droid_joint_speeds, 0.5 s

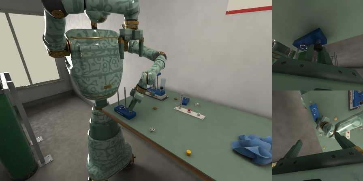R joints 127 8 -100 86 -91 107 -139, 411 15 384, 0 0 -100, 0 100 0, 110. L joints 76 24 -96 92 -103 78 90, 384 18 71, -31 -35 -89, 76 -65 -1, 27. Torso joints 401. Base. Camera 925 -401 467, -70 60 -39, 65 76 -1

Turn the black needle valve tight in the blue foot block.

[0.00, 0.00, 0.00, 0.00, 0.00, 0.00, 0.00, 0.00, 0.35, -0.72, -0.53, -0.72, 0.14, 0.77, -2.36, 0.82, 0.000, 0.000, 0.000, 0.000]
